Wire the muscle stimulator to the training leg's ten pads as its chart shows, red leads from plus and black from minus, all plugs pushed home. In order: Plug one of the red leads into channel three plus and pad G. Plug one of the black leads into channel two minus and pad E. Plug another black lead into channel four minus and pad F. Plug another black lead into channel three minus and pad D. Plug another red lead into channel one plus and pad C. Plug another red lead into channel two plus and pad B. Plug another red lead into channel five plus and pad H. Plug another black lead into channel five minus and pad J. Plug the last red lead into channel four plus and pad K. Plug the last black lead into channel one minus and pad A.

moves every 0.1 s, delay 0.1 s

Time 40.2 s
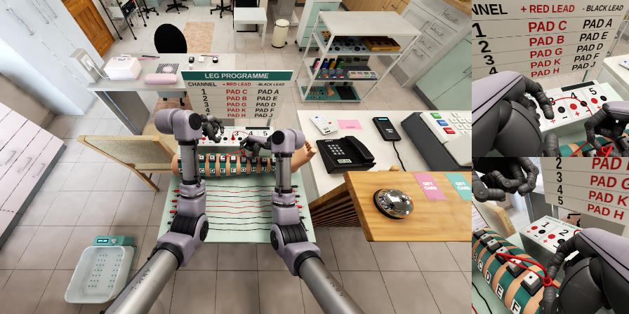C560 R507646340445577468456507590000t516535609i522556610m505545563r488543555l472540550e538632258 L484624349558580483495483402008t515470608i522437609m505457574r489460566l473463559e464624264 E500560

R500501501499500498500
R500502501499500498500
R500504501
R500505501
R500505500
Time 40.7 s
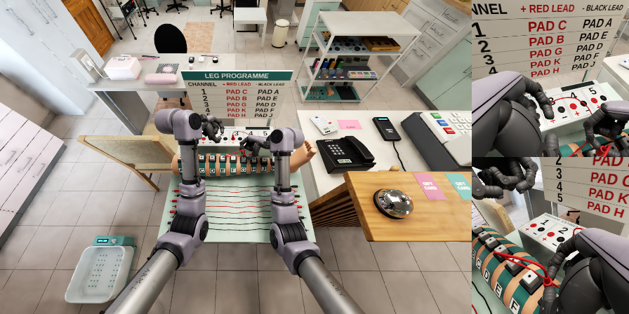C560 R507647341447578466456509590000t516535609i522556610m505545563r488543555l472540550e537631259 L484624349558580483495483402008t515470608i522437609m505457574r489460566l473463559e464624265 E500560

R500505499
R500504500
hold
Rt502511495l500500501
Rt503513493i499487491
